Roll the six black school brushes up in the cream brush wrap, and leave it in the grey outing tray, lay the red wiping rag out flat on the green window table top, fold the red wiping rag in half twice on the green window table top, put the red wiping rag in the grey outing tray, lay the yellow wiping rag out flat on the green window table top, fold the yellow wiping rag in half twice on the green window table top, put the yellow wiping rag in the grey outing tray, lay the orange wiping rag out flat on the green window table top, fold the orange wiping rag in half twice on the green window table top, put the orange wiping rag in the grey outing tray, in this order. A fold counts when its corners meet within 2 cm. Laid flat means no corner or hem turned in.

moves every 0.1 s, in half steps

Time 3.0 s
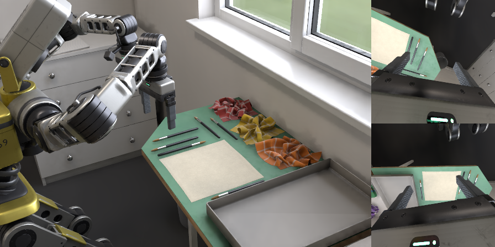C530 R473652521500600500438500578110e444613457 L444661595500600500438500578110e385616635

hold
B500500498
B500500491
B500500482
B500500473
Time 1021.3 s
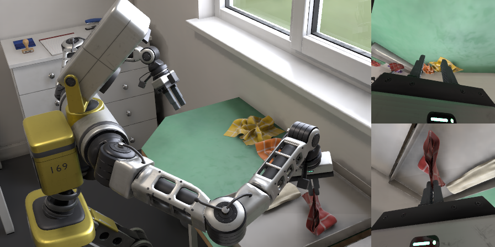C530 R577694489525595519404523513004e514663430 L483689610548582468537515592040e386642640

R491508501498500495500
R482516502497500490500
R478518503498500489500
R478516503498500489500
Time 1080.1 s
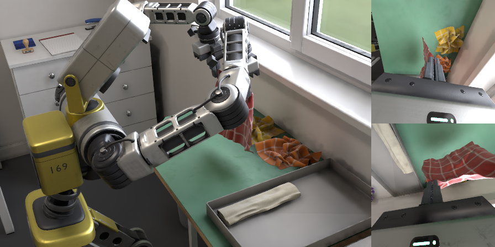C530 R537651550516598508455500590002e518621479 L517652592516598507588483544002e440605610

R550560521 L547560529502500501500
R550552521 L547552529e534528493
R536538512 L533538520
R515528501 L511528510
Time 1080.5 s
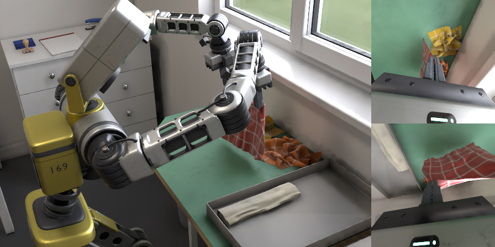C530 R547662554515599508455500590002e519626483 L526663598515599508588483544002e447611609

R470528481 L468528487
R429538465 L429538467e450484534
R409548456 L411548457e444482534
R410558454 L411558457e452488528
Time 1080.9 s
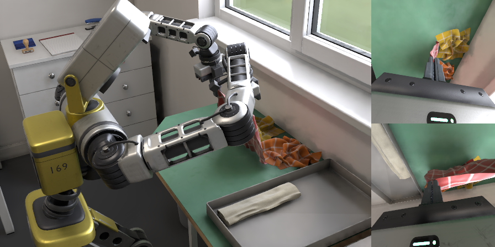C530 R536670548517598509455500589002e522630473 L514671592516598509588482544002e439609615

R416566456 L416564461e463496523
R421564460e504516463 L422564463e472498520
R431554466 L433552467e481498513
R444542472 L446540473e487498508
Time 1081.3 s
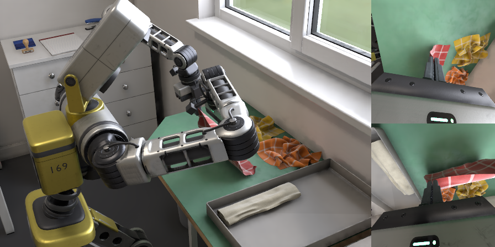C530 R519683540516598508455500589002e523633464 L498684584516598508588482544002e433608619

R453536478498500506500 L455536478e490500505
R457532479496500507500 L457534479e495500502
R457534479496500507500 L458534479e497500501
R458536479496500505500 L460534480
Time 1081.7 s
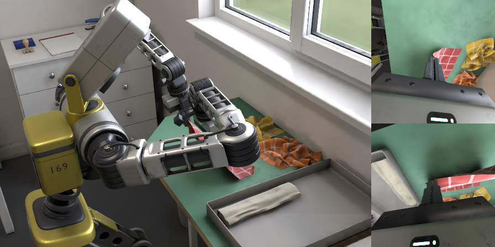C530 R510690535513599506456500590002e523636463 L489691579516598508588482544002e431608619

R462536481498500506500 L464536481
R464536481497500508500 L465536484
R465536484497498508500 L467536485
R469536485496498507500 L469538485
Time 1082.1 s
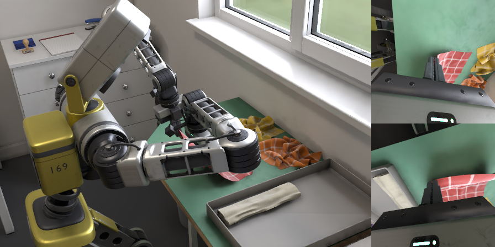C530 R502698531508600505455499589002e524640462 L481699576516598508588482544002e433609619

R471538486496500505500 L471538486e516526510
R473538487498500506500 L473538487
R475538487497500508500 L477538488
R477538488497500508500 L477538488
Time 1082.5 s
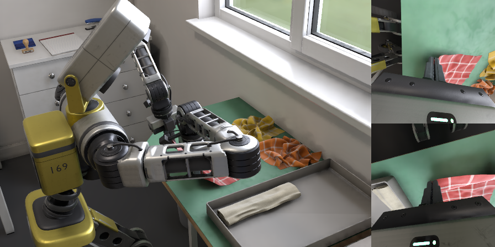C530 R496706528503600502455500589002e525644462 L476707573516598508588482544002e437613620

R478540490496500505500 L478540490e521530507
R482538492496500505500 L482538492e518540517
R489524494 L489524494e511530510
hold
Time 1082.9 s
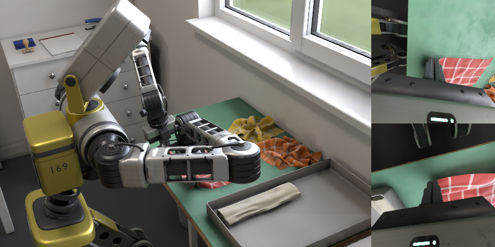C530 R492713527500600500455500589002e525649463 L472715571516598508588483544002e440620622

hold
hold
R498510499 L494508494496500505500
R496520499 L488514485494500511500
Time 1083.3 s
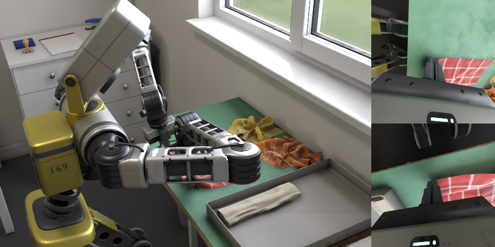C530 R492714526500600500455500589002e525649463 L471715570514599507588484544002e441620622

R496522499 L485514482494500513500
R498518499 L486510485494500513500
R500514500 L491508490494500511500
R500508500500500500511 L493506496494500511511
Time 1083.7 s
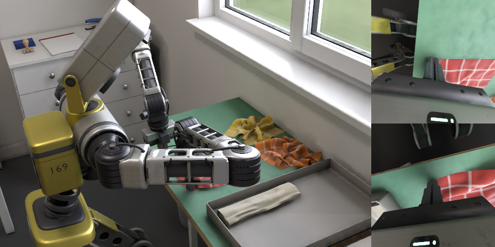C530 R492718526500600500455500589002e525651463 L469717567506600503589493545002e443622621

R502508494 L492504497494500511500
R506506489500500500515e500498487 L491502497495500509508
R507504486e501496485 L487500494497500508500
R506504487500500500506e500498487 L487500494497500509500
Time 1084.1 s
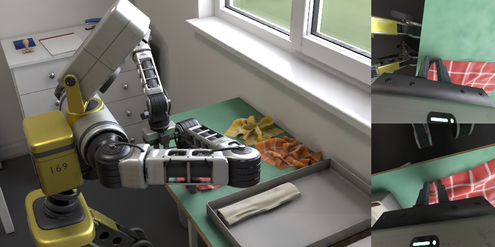C530 R492718525500600500455500589019e525651461 L467718566499600500589501545020e443623622

R504504489e500502487 L486498493497500509500
R503504491500500500506e499502489 L486498493495500509500
R504504489e499502489 L484498492495500509500
R504504489499500502507e497496490 L484500492496500507500
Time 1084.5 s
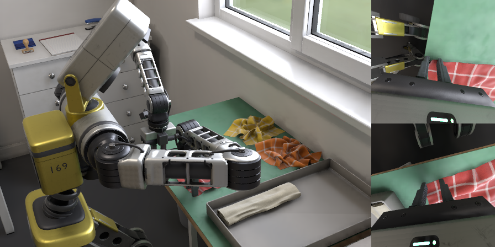C530 R493718523500600501455499589031e525651459 L463717565493600496589508545020e442624623

R504504489e498500489 L484500492498500506500
R504504489 L487500494498500506500
hold
L498498499
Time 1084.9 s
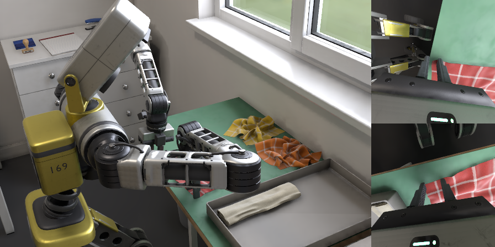C530 R494718521500600501455499589037e524650457 L461717564489599495589512544020e443625623

R501496498 L502492501501500498500
R501486498 L504482501501500496504
R502474501 L506472506502500494500
R502468501 L510466514504500493506
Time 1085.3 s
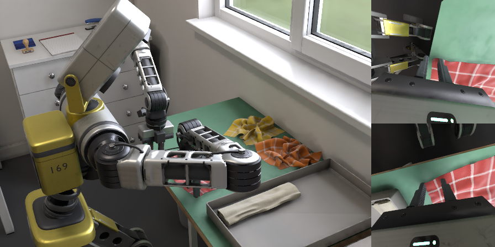C530 R494715521499600500455499589038e524649456 L462714564492600496589510545024e440623624

R506466502 L513464519505500491500
R507468504 L513466517503500492500
R505478504 L509480511502500494500
hold
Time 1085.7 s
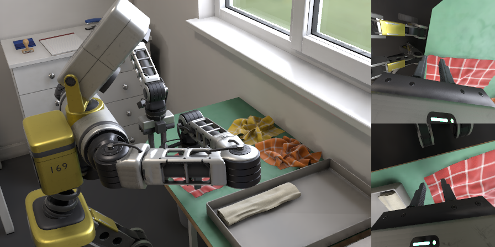C530 R495709522499600500455499589038e524646456 L464707568497600498589503545030e435619625

hold
L500500500
R502500501500502500496 Le500490494
R512498508500514500500 L503498499502496501500
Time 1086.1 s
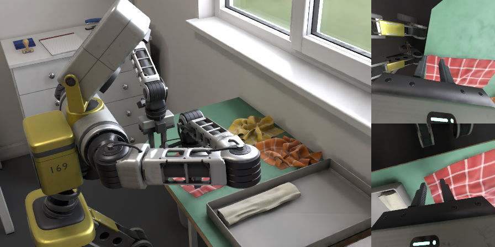C530 R495709522499600500457499590034e524646456 L464707568497600499589503545030e435618625

R523494514500528500497 L505496498504490499503
R528494518500534500500 L505496498505486498500
R530496519500536500497 L506496496503486497500
R528496516500536500500 L506496496501486496500
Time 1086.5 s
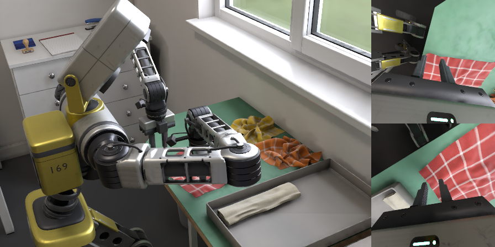C530 R501708526499600500481500598028e524646457 L465706567499600501585500553033e437616622

R528496516498534499497 L506496496501486498500
R528496518499532497500 L504496495501486498500
R526498517501532498497e501492511 L506496496499486497500
R526498515500532500500 L506496496498486499500
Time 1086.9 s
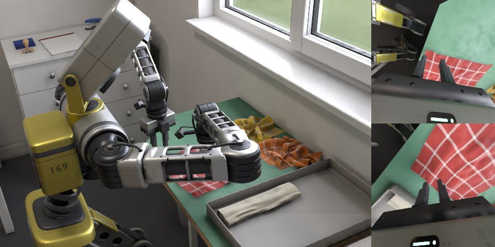C530 R507707529500600500505500600022e524645459 L466705566500600501578499562033e437615621

R526498515500534500500 L506496496498484499500
R526498517500532500500 L506498494498484499500
R524498517500532500496 L506498494500484500500
R522498516500532500500 L504500493500484500500
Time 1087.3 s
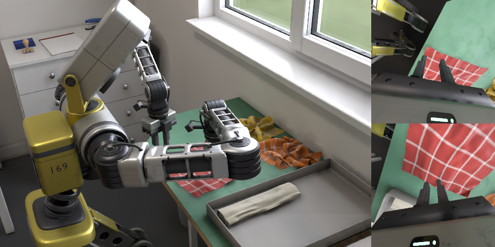C530 R512707533500600500529500596018e525645462 L468705565500600500570500571033e438615621

R523498514501530498497 L504500493500484500503
R522500516501530498500 L504500493500484500500
R522500516500530500500 L506500494500484500500
R521500513502528501500 L507500492500482500500
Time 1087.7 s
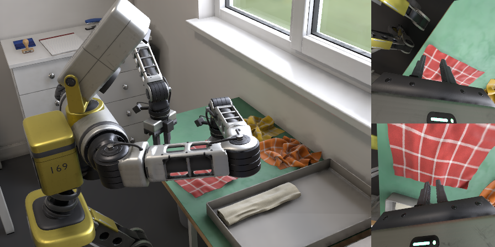C530 R517706536500600500549500587015e525645464 L469705563500600501561499579036e440615619

R521500513500528500497 L507500492500482500500
R521500513500528500500 L505500491500482500500
R518500515500528500500 L505500491498482499500
R518500515500528500500 L507500492498482499500e506492489
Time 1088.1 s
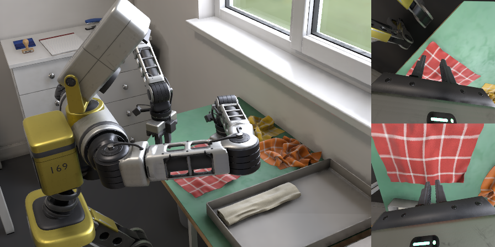C530 R521706539500600500566500575012e525645467 L470705561500600500550500587036e441614617

R517502512500528500500 L507500492500482500500
R517502512501528498500 L507500492500482500500
R517504512501526498497 L508500490500480500500
R516504514500526500500 L506500489500480500500
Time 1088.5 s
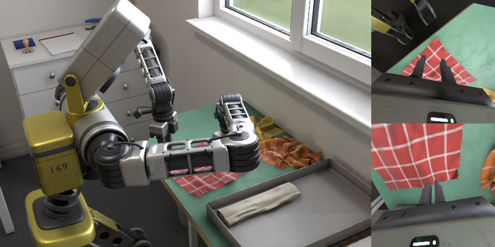C530 R525707542500600500580500560008e525645469 L472705560500600500537500593036e443613615

R517504512500526500500 L506500489500482500503
R516504514500526500500 L508500490500480500500
R514506513500524500500e499498515 L508502488500480500500
R515508511500524500500e499498515 L508502488500480500500
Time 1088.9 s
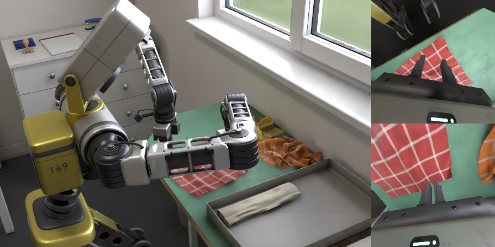C530 R528708544500600500590501544008e525646473 L473705557500600500523500597039e445612612

R515508511501524498500e499500515 L508502488500480500500
R513508513500524500503 L508502490500480500500
R513508513500524500503 L508502488500478500500
R513510511500524500496 L506500487500478500500
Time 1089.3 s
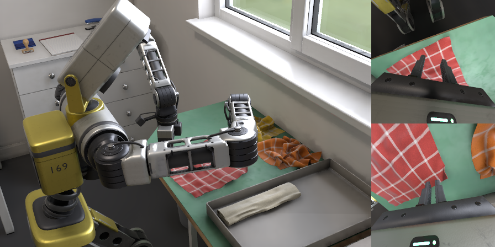C530 R531710547500600500596500527004e524646476 L475706555500600501507499600039e448612609

R513510511501524498500 L507502486500480500500
R511510510500522500500 L509502486498478499500
R511512512500522500500 L509502486498478499500e508494482
R511512510500522500500 L509502486500478500500
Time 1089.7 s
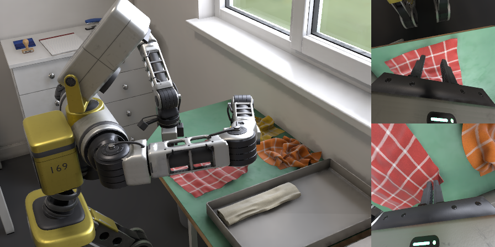C530 R533712549500600500599500510005e524647478 L477706552500600500492500600039e450611606

R509512510500520500500 L509502486500478500500
R506520506500512500500 L509502486500478500500
R501528503 L507504486500476500500
R500524500 L508504484500476500500
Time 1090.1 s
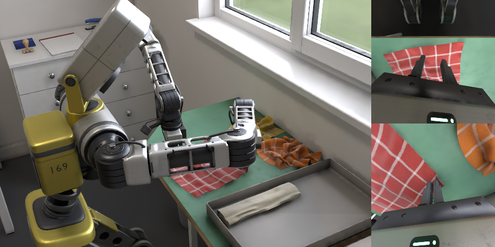C530 R534717550500600500600500503005e524650480 L478707549500600500474500597039e452610602

R500516500 L510504484500476500500
R500506500501500498497 L510504484500476500500
R500502500501500498508 L510504484500476500500
R504502499 L510504484500476500500
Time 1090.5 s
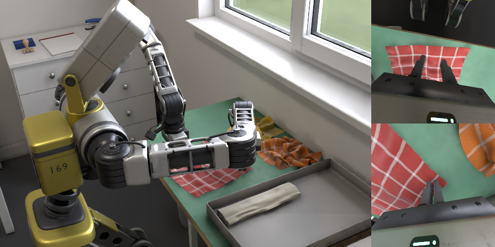C530 R534718550500600500600500503012e524651480 L481707545500600500458500591039e455610598

R511502499500500500513 L508506484500476500500e508494475
R511502499 L510506482500476500500
R506502500499500502505 L510504484500476500500
R506502500 L505504491498484499500
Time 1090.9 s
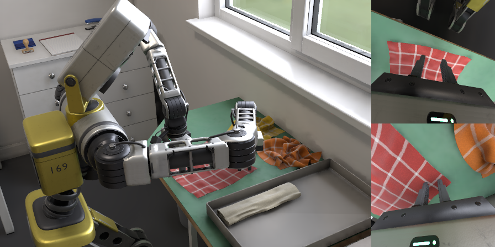C530 R536718550500600500600500503023e524651481 L482708542500600500443500582039e457609593

R506502500500500500500
L500500500
R502504501
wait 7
R500502500
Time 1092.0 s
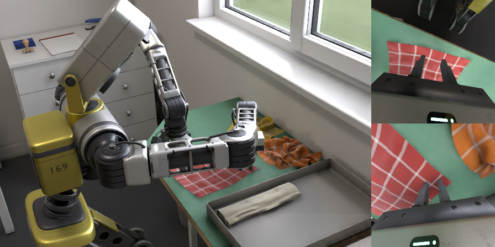C530 R537718551500600500600500503023e524651481 L482709542500600500442500581039e457609593

R500494500
R498482499500500500505
R495464502
R494454506
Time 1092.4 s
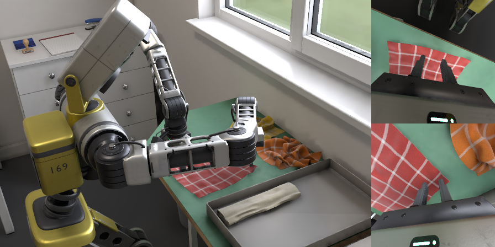C530 R536713551500600500600500503028e524649480 L482709542500600500442500581039e457609593

R496468505
R497488501
hold
hold
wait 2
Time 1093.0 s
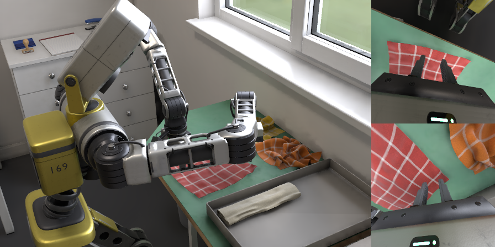C530 R536710551500600500600500503028e524647481 L482709542500600500442500581039e457609593

R499502504500506500500 L502502501
R497504509500512500503 L502504501
R494504513500516500500 L502504501
R492504512500518500500 L502504501500502500500
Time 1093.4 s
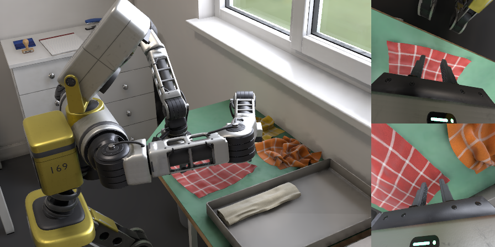C530 R535711553500600500600500495031e524647482 L483709542500600500442500581039e457610593

R491506514500520500500 L502506501
R490506516500522500500 L502508501
R489506520500524500500 L502508501
R489506520500528500503 L502508501500502500500
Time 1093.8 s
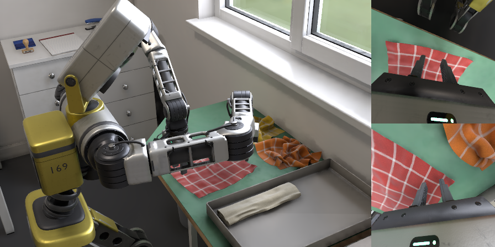C530 R533712556500600500598500479031e523648485 L483711542500600500443500582039e458611593

R489506520500530500500 L502508501
R487506521500530500504 L504508499500502500500
R487508521500530500500 L504508499
R488508521500530500500 L504508501500502500500
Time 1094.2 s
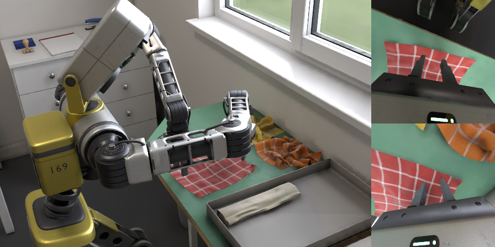C530 R530713561500600500591500458035e522649490 L484712542500600500444500583039e459612592

R488508521500530500500 L502508501
R487506521500530500500 L502508501500502500500
R487506519500528500500 L502508501
R489506520502526501503 L504508501
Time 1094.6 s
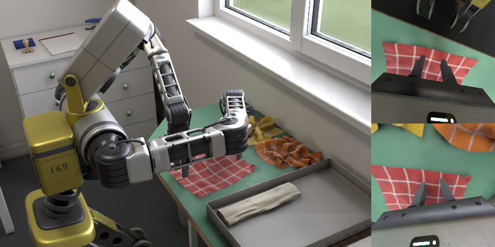C530 R528715565500600500579500439035e520650494 L484714542500600500445500583039e460613592

R489508520502526501500 L504508501500502500500
R490506518500524500500 L503508499
R490504516500522500500 L503506499
R494504513501520498500 L502504501
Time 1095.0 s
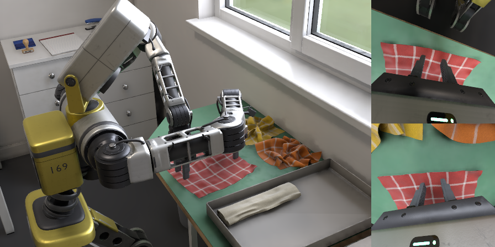C530 R526716569499600500567500426038e519651497 L485716542500600500446500584039e461614592

R494504513500516500500 L502504501500502500500
R494504511500512500503 L502504501
R496506505500508500500 L500506500
R499508502 L500510500
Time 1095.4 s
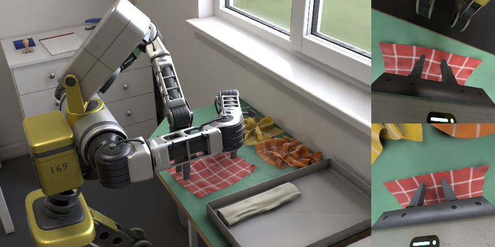C530 R524717571500600500560500420041e518651499 L485717542500600500446500584039e461615592

R500510500 L500512500
R500510500 L500510500
R500508500500500500497
R500506500500500500509
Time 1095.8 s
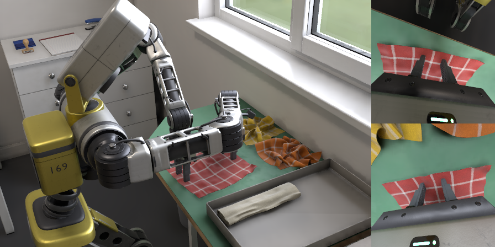C530 R525718571500600500559500420038e518652500 L485718542500600500446500584039e462616591

hold
hold
R501506498499500502494 L500504500500500500495
hold
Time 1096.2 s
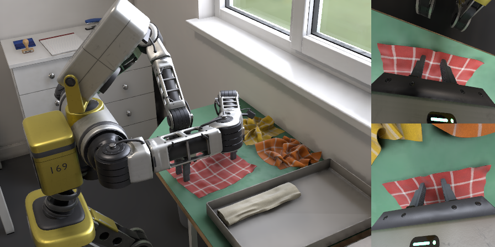C530 R525718571500600500559500420033e518652500 L485718542500600500446500584034e462616591

hold
hold
R498506499500500500495 L499504502500500500494
hold
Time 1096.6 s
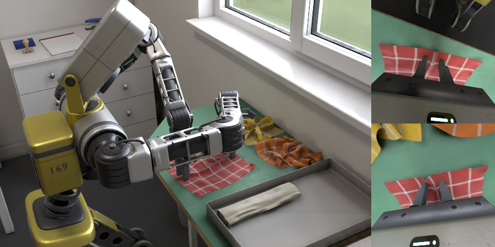C530 R525718571500600500559500419029e518652500 L485718542500600500446500584028e462616591

hold
hold
R500506500499498502494 L500504500500500500494
hold
hold
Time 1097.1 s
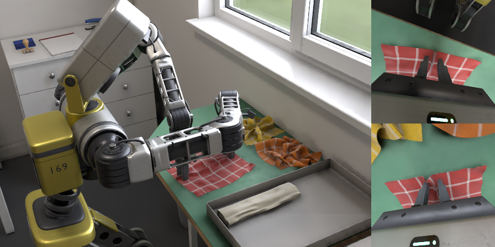C530 R525718571500600500560500420023e518652500 L485718542500600500446500584022e462616591

R499506497500500500500
R499506497500500500494 L500504500500500500495
hold
R500506500
hold
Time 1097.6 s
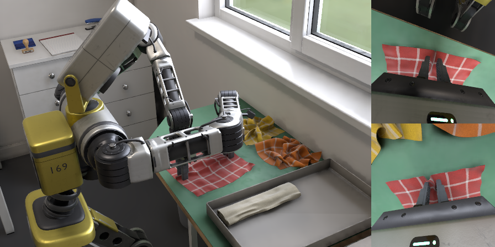C530 R524718571500600500560500420017e518652500 L485718542500600500446500584018e462616591

R500506500500500500494 L499504502500500500494
hold
hold
hold
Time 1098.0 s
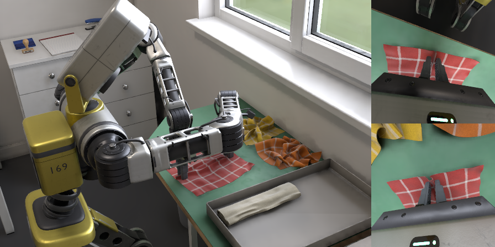C530 R524718571500600501560500420012e518652500 L485718542500600500446500584012e462616591

R500506500499500502494 L500504500500500500494
R500506500499500502494 L500504500500500500494
hold
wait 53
R501502498 L499500502
